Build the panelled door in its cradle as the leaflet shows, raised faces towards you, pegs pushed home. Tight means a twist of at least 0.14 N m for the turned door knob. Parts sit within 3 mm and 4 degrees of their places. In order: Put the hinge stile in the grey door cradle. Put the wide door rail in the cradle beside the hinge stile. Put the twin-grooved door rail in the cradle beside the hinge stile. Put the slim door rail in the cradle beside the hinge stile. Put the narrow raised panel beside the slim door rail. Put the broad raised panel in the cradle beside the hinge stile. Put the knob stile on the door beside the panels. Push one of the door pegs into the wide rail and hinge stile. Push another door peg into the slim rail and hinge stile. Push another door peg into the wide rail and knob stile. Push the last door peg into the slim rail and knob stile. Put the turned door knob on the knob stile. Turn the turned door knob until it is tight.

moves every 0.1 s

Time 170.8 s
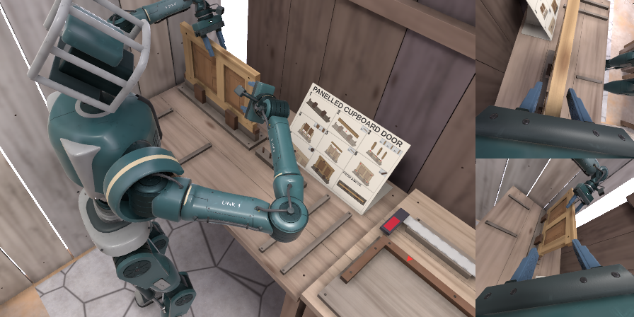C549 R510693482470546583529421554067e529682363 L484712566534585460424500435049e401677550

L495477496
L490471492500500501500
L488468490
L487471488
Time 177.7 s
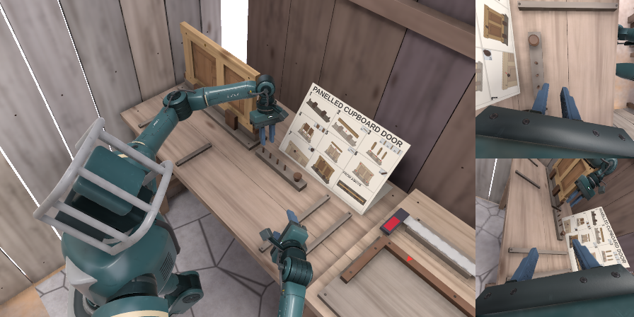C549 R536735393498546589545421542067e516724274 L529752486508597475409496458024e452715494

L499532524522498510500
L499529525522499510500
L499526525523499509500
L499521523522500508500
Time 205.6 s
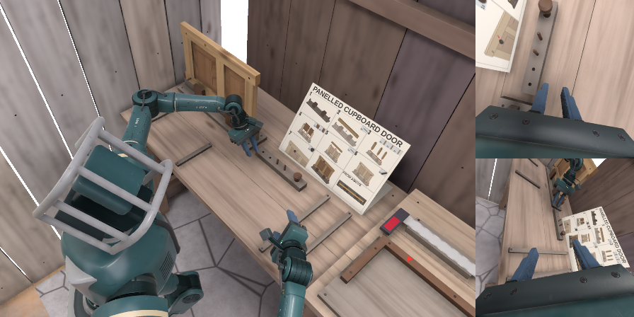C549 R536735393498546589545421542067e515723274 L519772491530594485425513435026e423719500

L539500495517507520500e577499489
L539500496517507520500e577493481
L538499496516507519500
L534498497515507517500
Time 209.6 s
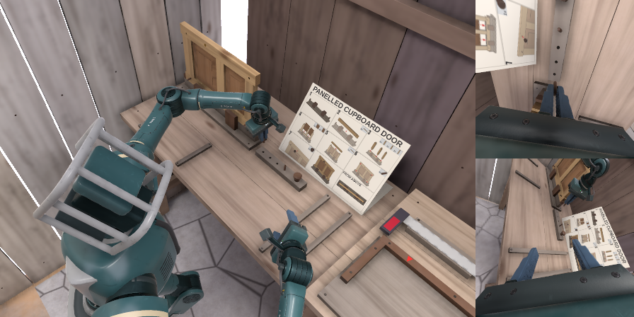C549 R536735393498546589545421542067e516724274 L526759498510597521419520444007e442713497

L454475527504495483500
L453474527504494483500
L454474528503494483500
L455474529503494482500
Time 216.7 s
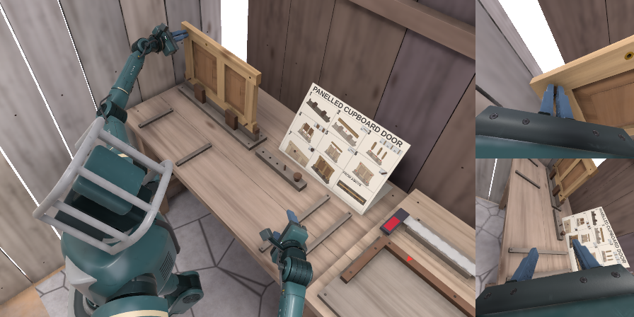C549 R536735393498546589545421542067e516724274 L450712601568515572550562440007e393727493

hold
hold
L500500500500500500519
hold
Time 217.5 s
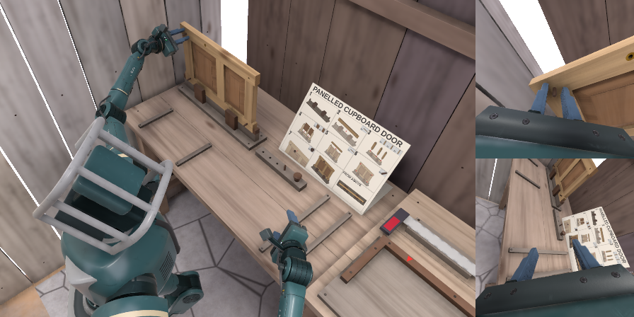C549 R536735393498546589545421542067e515724274 L450712601568514572551562440026e392728493

L494500495
L486500489
L480500483
L475500480
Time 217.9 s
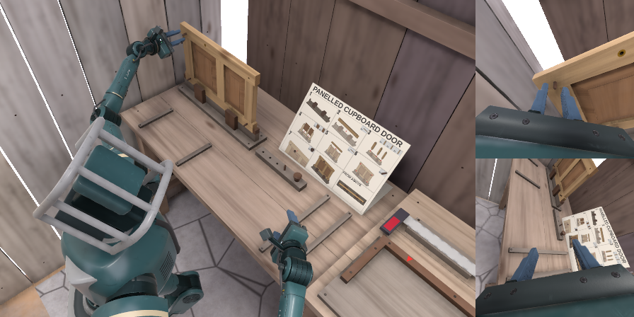C549 R536735393498546589545421542067e516724274 L444712597568514572551562440026e387731489

L475500479e479514485
L480500483e485512488
L487500489
L494500495
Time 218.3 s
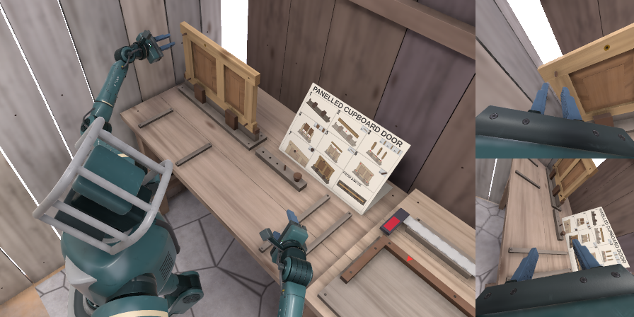C549 R536735393498546589545421542067e516724274 L436712590568513572551562441026e379735484

hold
hold
L500500500
L501500499500501501497
L505504493499502503497
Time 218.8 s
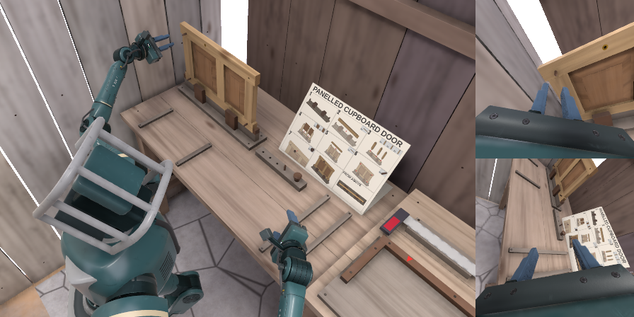C549 R536735393498546589545421542067e516724274 L435712589568514572550563440023e379735484

L512508486499503507500
L522515474499506513500
L532521463498509518500e488493493
L537526456497510521500e490491495
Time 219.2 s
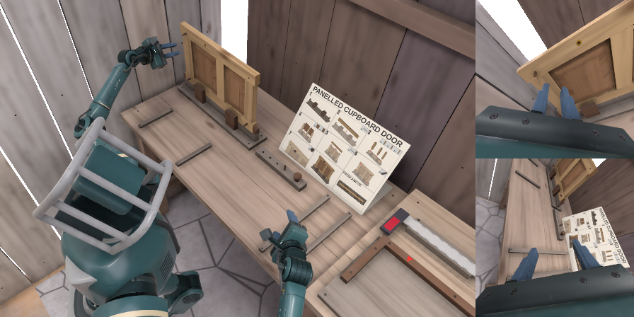C549 R536735393498546589545421542067e516724274 L444718579570527565533569435023e375734481

L539527454497510523500e493487498
L538527453497511523500e497486501
L538526453497511523500e503483506
L538526453496511523500e509484510
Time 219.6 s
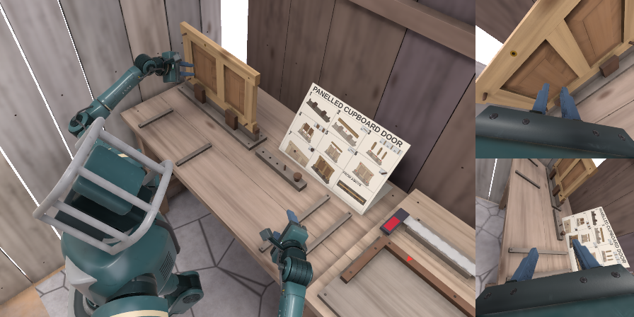C549 R536735393498546589545421542067e516724274 L458728561567550555504572430023e373728481

L538527453496511523500
L537527453497511523500
L536526453497511523500
L536525454497511523500
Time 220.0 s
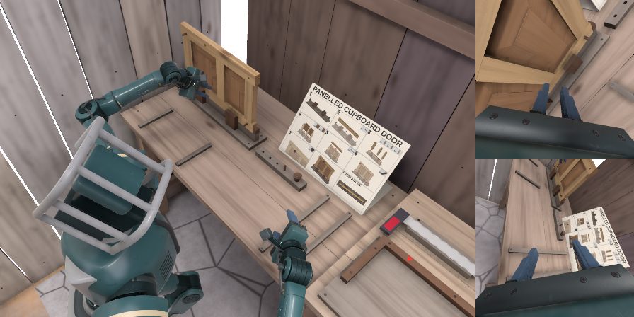C549 R536735393498546589545421542067e515723274 L476741539551575541465562430023e381720488

L537524455497510522500
L538523456498510521500
L540522458499510519500
L542520461499509518500
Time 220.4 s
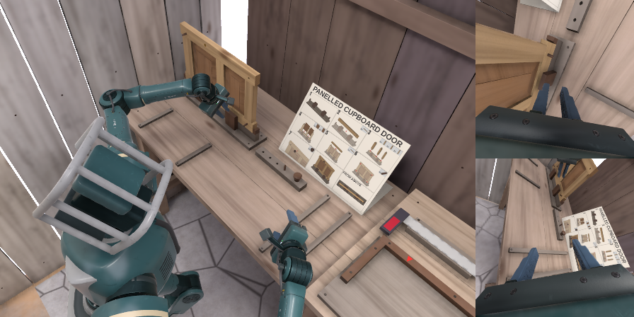C549 R536735393498546589545421542067e515723274 L492751520531589533439545435023e401716497

L544520462500508517500
L546518464501508515500
Re500501500 L547518466501508514500e569497498
L548517466501508514500
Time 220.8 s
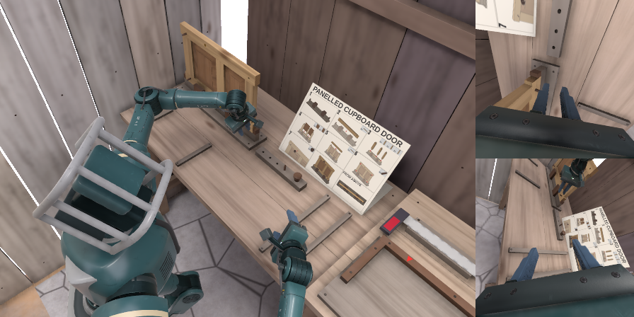C549 R536735393498546589545421542067e516723274 L511759505513594531423529444023e430715499

L549516466501508514500
L548517466501509514500
L548517467502509513500
L547516468502508512500
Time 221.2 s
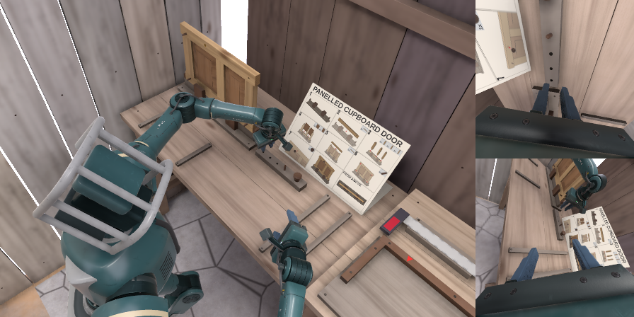C549 R536735393498546589545421542067e516724274 L532767491497595532412513454023e460715490

L543514470501507512500
L532511477501506509500
L521507485501504505500
L510503494
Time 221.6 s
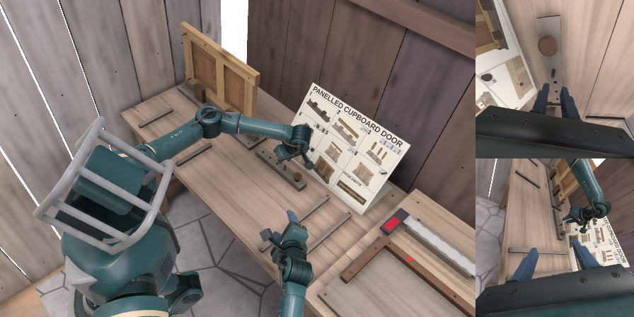C549 R536735393498546589545421542067e515724274 L546771481486593534408500462023e479717475

hold
hold
hold
L501503501
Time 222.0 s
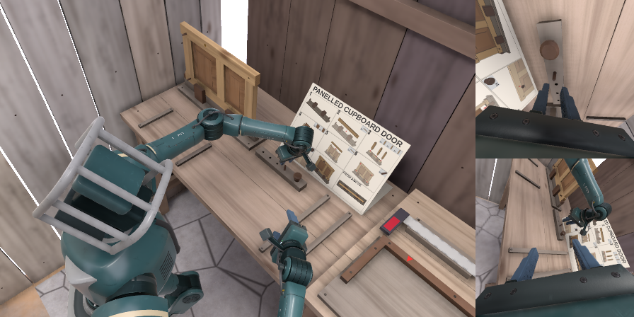C549 R536735393498546589545421542067e515724274 L547772481486593534407500462023e480717474

L501507501
L501513502
L501516502
L501518502
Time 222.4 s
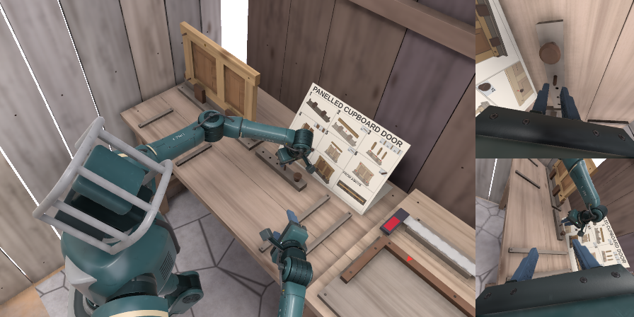C549 R536735393498546589545421542067e515724274 L547776482486593534408500462023e480719474

L501516502
L500512501
L501507500
hold
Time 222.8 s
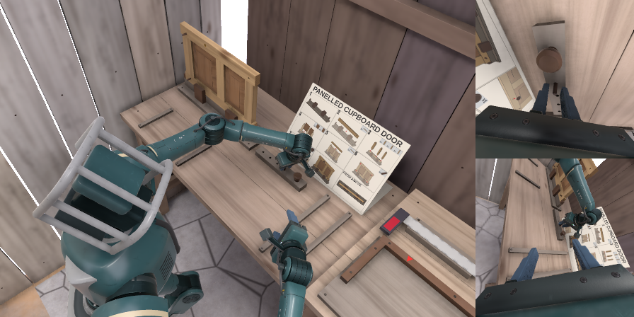C549 R536735393498546589545421542067e515724274 L547782482487593534407501462023e481722473

L500501500
hold
hold
L500500500500500500477
hold
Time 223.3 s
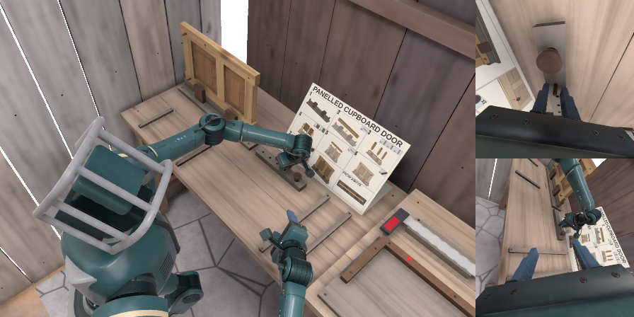C549 R536735393498546589545421542067e515724274 L548782482487593534407501462019e481722473

hold
hold
hold
hold
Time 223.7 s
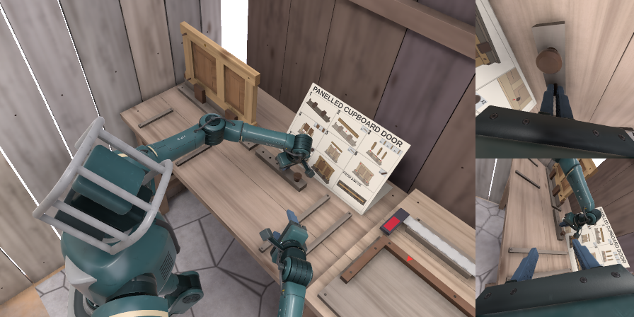C549 R536735393498546589545421542067e515724274 L547782482487593534407500462007e481722473

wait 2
L500497500
L500494500
L500488500
L500482500
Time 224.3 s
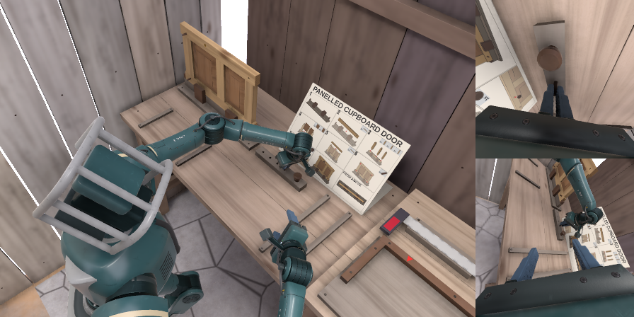C549 R536735393498546589545421542067e515724274 L547779482487593534407501462007e481721473

L499477501500499499500
L496475502499497497500
L493473503499494493500
L490472505498492490500
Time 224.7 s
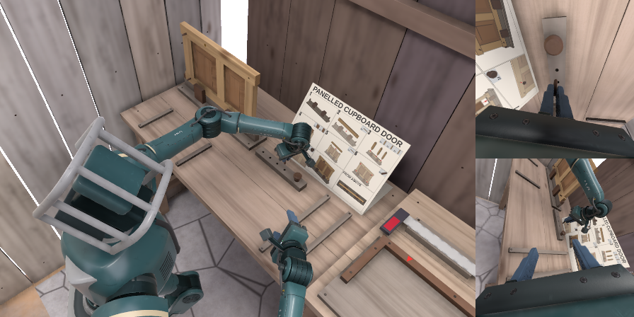C549 R536735393498546589545421542067e515724274 L546770483489594533409504459007e477716477

L488470507497490487500
L485471509497488484500
L483472510497485481500
L481473511496484480500
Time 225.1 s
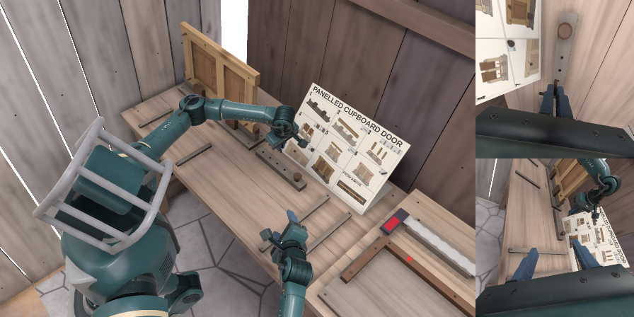C549 R536735393498546589545421542067e515724274 L540756486507595529422523443007e463713488

L481472511495484479500
L481472511496484479500
L481473512496484480500
L481473512496484480500
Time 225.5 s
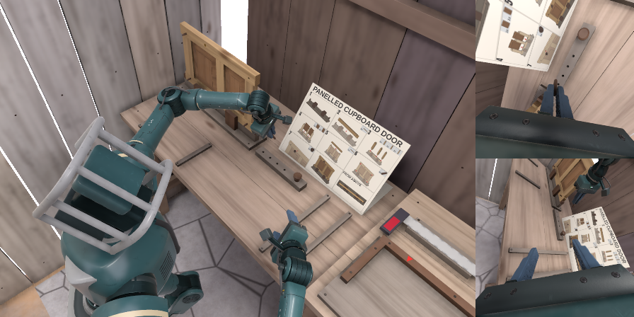C549 R536735393498546589545421542067e515724274 L533746490527592528444539427007e445712496

L481472513496484479500
L481472513496484479500
L481473514496484479500
L480475514496484479500
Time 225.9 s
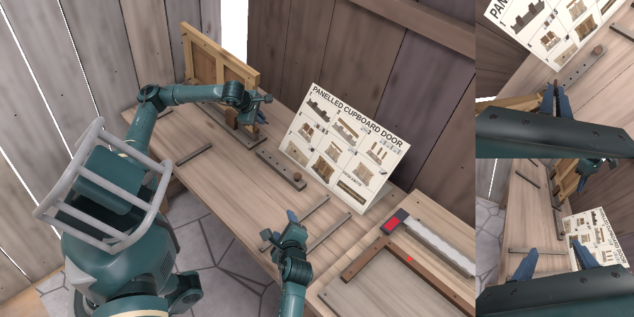C549 R536735393498546589545421542067e515724274 L523733496550581532480546414007e428713499

L479477515496484479500
L479479516496484480500
L480481518496484480500
L479483519496484479500
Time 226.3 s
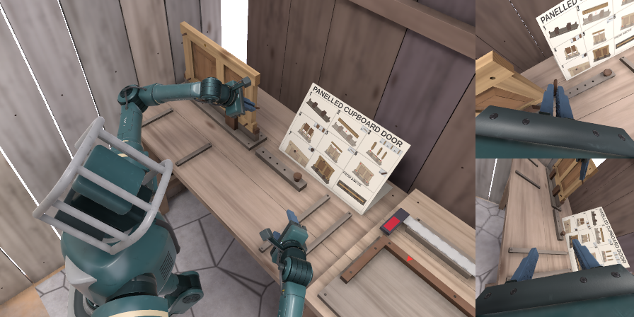C549 R536735393498546589545421542067e515724274 L515723503564565541515542410007e412714499

L478484519496484479500
L478485519495484480500e469505494
L483486520495484481500e476506494
L487487522496485482500e482505495
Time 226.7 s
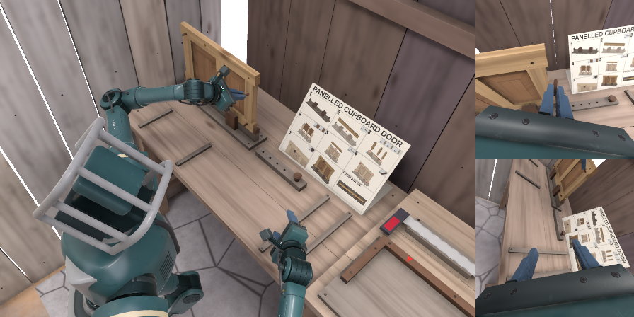C549 R536735393498546589545421542067e516724274 L507718510569550551543528414007e398716496

L489488522497487483500e486503496
L491489521497488485500e490503496
L500493518498492491500
L509498514
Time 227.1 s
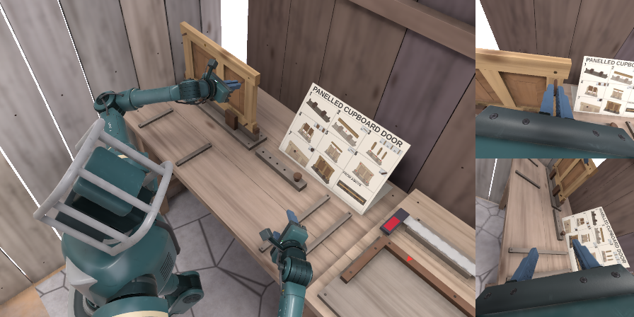C549 R536735393498546589545421542067e516724274 L503712520569537563564511424007e395717495

L509501508
hold
hold
hold
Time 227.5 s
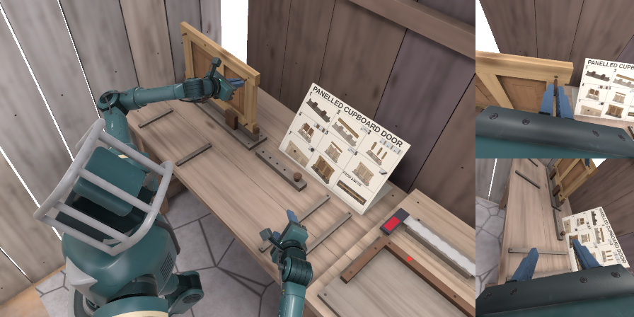C549 R536735393498546589545421542067e516724274 L505713522569537563564511424007e397717495

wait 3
L501500501
L502500502
L503500503
L504500504
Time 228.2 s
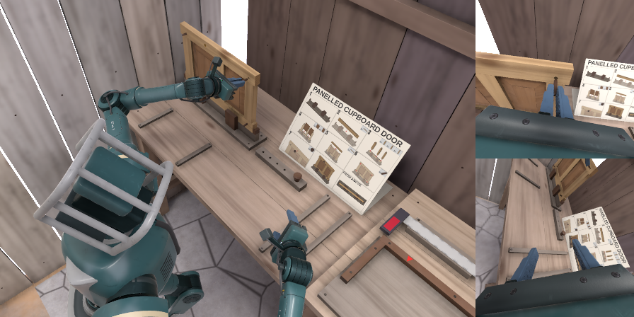C549 R536735393498546589545421542067e516724274 L506713523569537563564511424007e397717496

L504500504
L504501503
L504501503
L504500504
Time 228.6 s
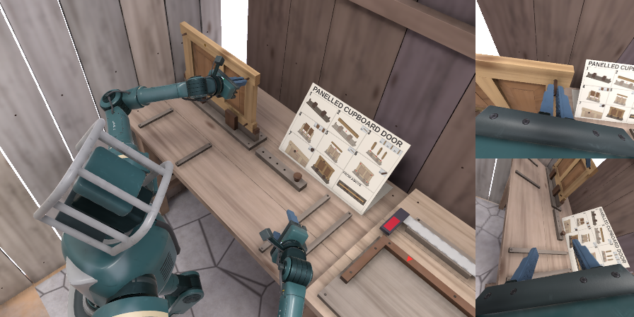C549 R536735393498546589545421542067e516724274 L508713524569537563564511424007e399716496

L504500504
L504500504
L504500503
L504500503
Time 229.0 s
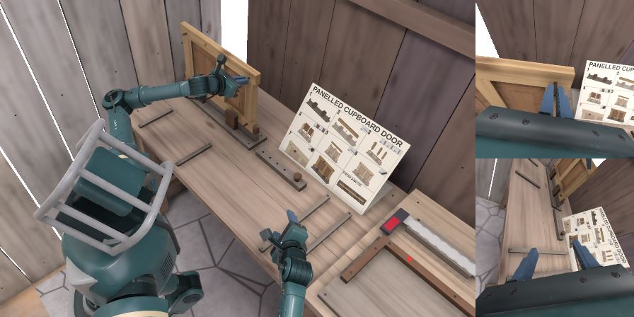C549 R536735393498546589545421542067e516724274 L510713526568537563564511424007e400716497

L504500504
L504499504499501500500
L504499504
L504500503499500501500
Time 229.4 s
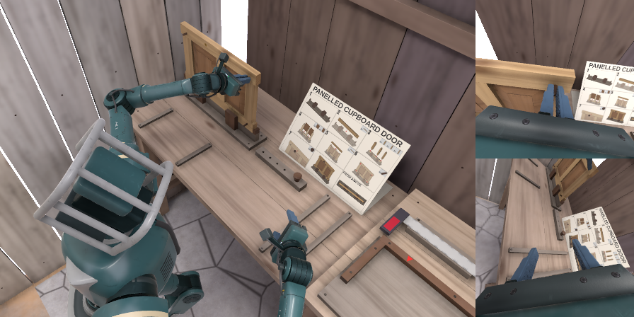C549 R536735393498546589545421542067e516724274 L511713527569538562563511423007e402716497

L504500503
L504500503499500502500
L504499504498500502500
L504499504
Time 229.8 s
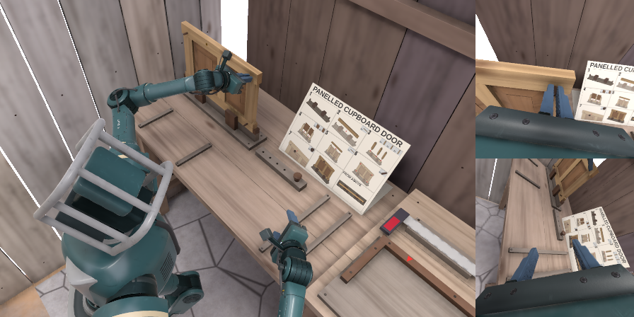C549 R536735393498546589545421542067e516724274 L513713528568540561563511423007e405716498

L504500504499500501500
L504500503
L504500503499500501500
L505500504
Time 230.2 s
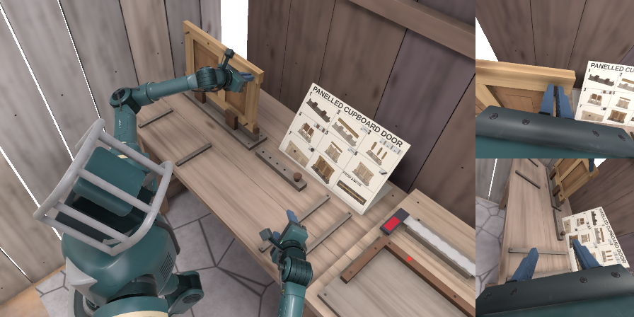C549 R536735393498546589545421542067e516724274 L514712530567543561563511423007e407716498

L506500505
L506501505
L500501500
hold
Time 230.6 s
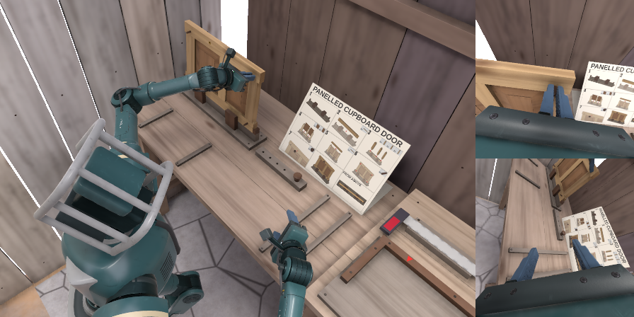C549 R536735393498546589545421542067e516724274 L515712530567542561563511423007e408716498

L498500499
hold
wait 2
L499500499
L497500498501499500500
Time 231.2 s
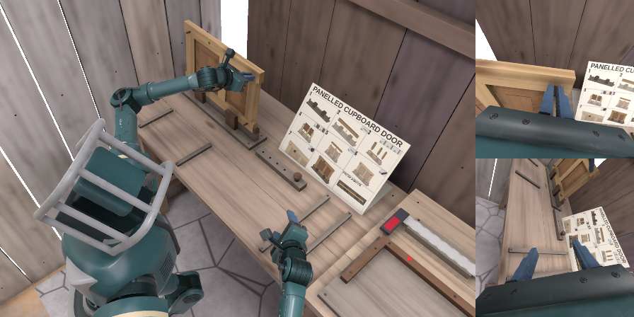C549 R536735393498546589545421542067e516724274 L515712530567542561563511423007e407716498

L496500497
L497501497
L497501497501500499500
L497501497
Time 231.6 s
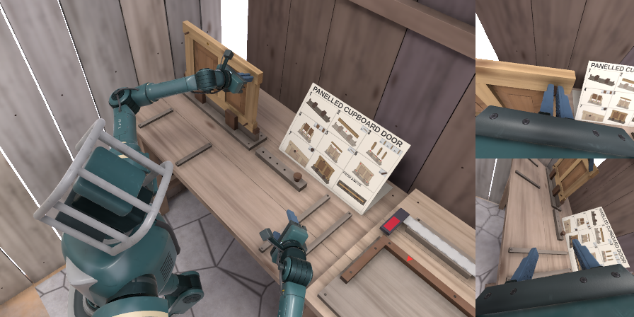C549 R536735393498546589545421542067e516724274 L513713529567541562564511424007e406716498

L497501497501500499500
L497501497501500499500
L497501497501500498500
L497501498501500498500
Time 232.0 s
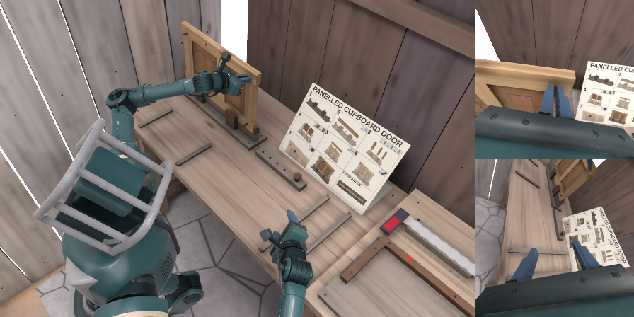C549 R536735393498546589545421542067e516724274 L512713527568538563564511424007e403716497

hold
L500500500
L500500500
hold
L500500500500500500519
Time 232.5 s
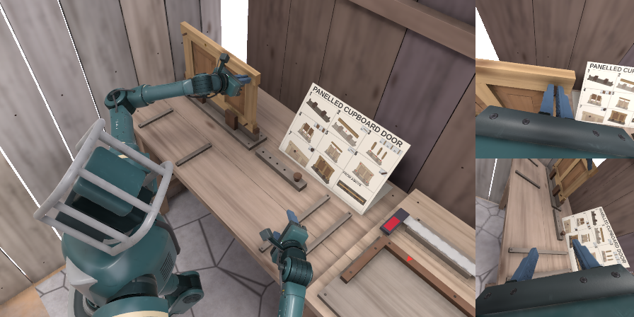C549 R536735393498546589545421542067e516724274 L512713527568537563564511424007e403716497

hold
hold
hold
hold
